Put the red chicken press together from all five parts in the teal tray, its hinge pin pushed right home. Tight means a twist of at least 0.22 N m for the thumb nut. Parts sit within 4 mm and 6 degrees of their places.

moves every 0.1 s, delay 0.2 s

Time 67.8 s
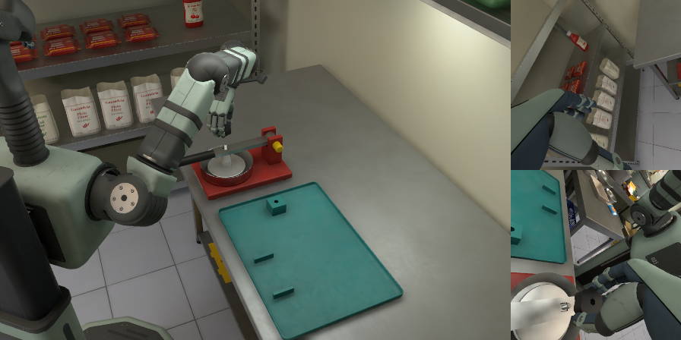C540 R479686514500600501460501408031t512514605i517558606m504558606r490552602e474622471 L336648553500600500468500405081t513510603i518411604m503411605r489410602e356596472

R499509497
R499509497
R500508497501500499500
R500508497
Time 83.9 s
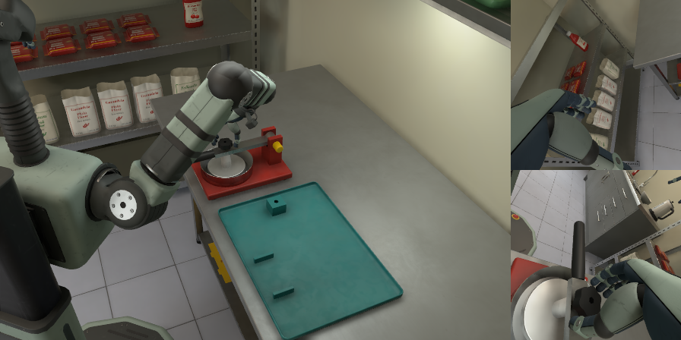C540 R478696513500600502400500502049t513509604i518570605m503570605r490570603e485619455 L336648553500600500468500405081t513510603i518411604m503411605r489410602e356596472

R500499498500446499500
R500499499500448499500
R500500499499457500500
R500499499499469500500
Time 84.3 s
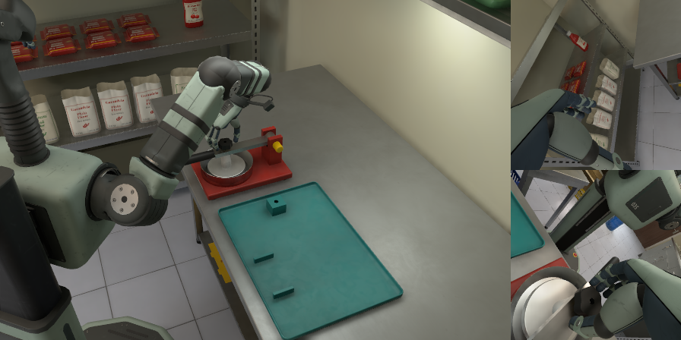C540 R479696513500600502428502430049t513509604i518570605m503570605r490570603e475623470 L336648553500600500468500405081t513510603i518411604m503411605r489410602e356596472

R500500499500483500500
hold
hold
hold
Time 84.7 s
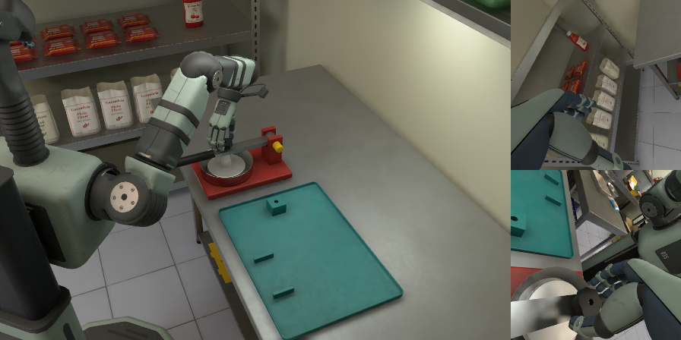C540 R479696513500600501459501409049t513509604i518570605m503570605r490570603e470624475 L336649553500600500468500405081t513510603i518411604m503411605r489410602e356596472

R499499499500501499500t500502500i500498500m500498500r500498500
R499499499499502499500t500506500i500495500m500495500r500495500
R499499499499503499500i500495500m500495500
R500500498500504500500t500505500i500495500m500495500r500495500
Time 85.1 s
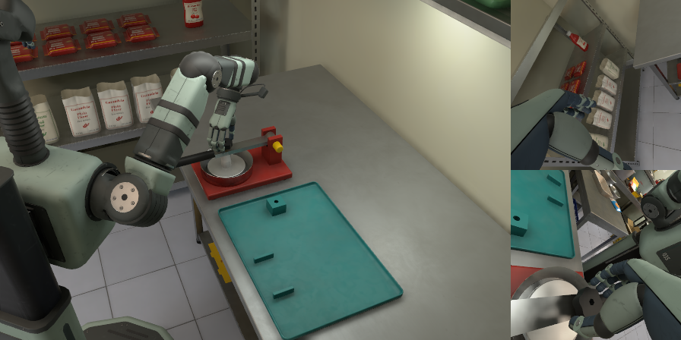C540 R479696513500600501459501409047t513510604i517569605m503569605r490569603e470624475 L336648553500600500468500405081t513510603i518411604m503411605r489410602e356596472

R500500499501503500500t500504500i500495500m500495500r500494500
R500499499500503500500t500499500i500495500m500495500r500494500
R499500498500503500500i500495500m500495500r500494499
R499501498500505500500i500495500m500499500r500494499
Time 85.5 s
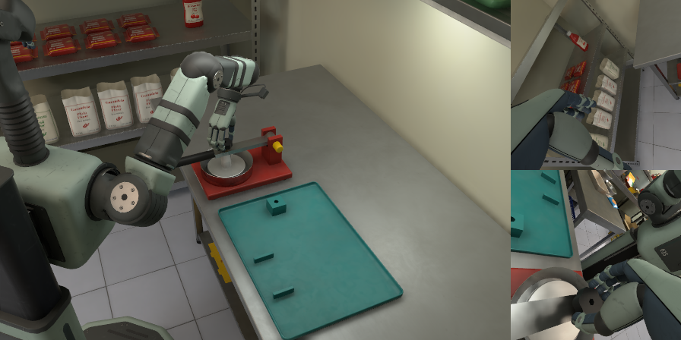C540 R479696513501600501455501411035t513514604i517562605m503562605r490561603e471624474 L336648553500600500468500405081t513510603i518411604m503411605r489410602e356596472

R499502499500510500500t500508499i500497499m500498499r500497500
R499503500501518500500t501517497i500494498m500496498
R499503499501533500500t502523495i500490497m500494498
R499502499501546500500
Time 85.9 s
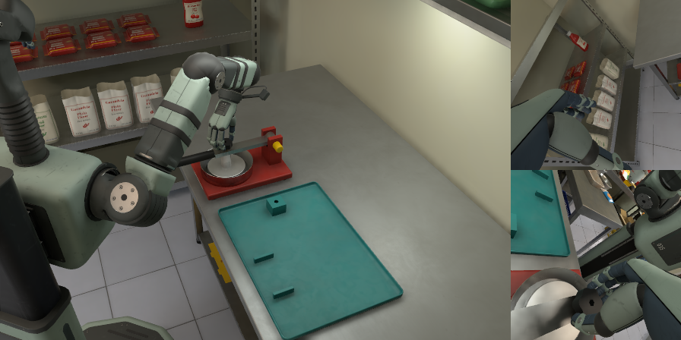C540 R479696513501600501448501415034t513513604i518559605m503561605r490556602e472624473 L336648553500600500468500405081t513510603i518411604m503411605r489410602e356596472

R499501499500553500500i499488497m500492498r500499500
R498501499500555500500
R498501499501555500500e518487459
R499501500501555500500
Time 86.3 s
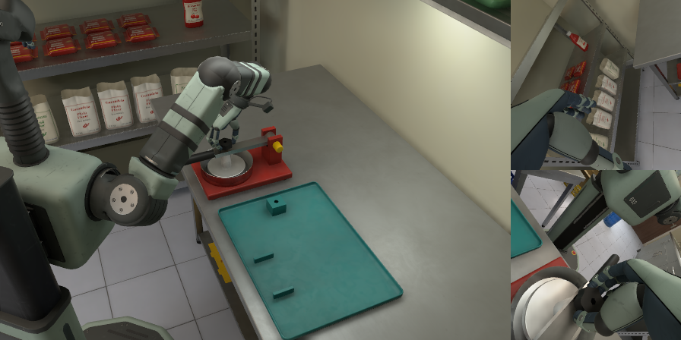C540 R478697513501600501409501458031t512516604i518559605m503561605r490556602e481621463 L336648553500600500468500405081t513510603i518411604m503411605r489410602e356596472

R499501500501555500500
R499501501501555500500
R500501501500554500500
R500501501500554500500
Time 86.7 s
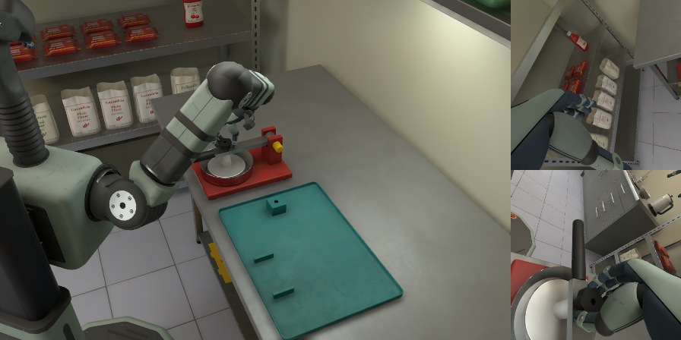C540 R477697513501600501411500545031t513516604i518559605m503560605r490555602e487614442 L336648553500600500468500405081t513510603i518411604m503411605r489410602e356597472

R501501501501554499500
R501501501501554499500
R501501501501554500500
R501501501501555500500
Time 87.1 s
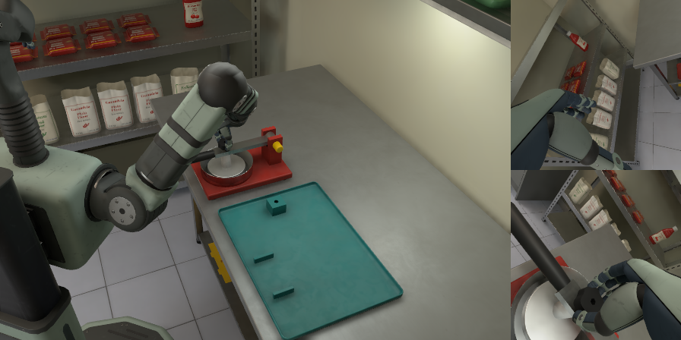C540 R477697514500600500459500591031t513516604i518559605m503560605r490555602e483609435 L336648553500600500468500405081t513510603i518411604m503411605r489410602e356597472

R501501500501554499500
R501501500501554499500
R501501500501554500500
R501502500501554500500
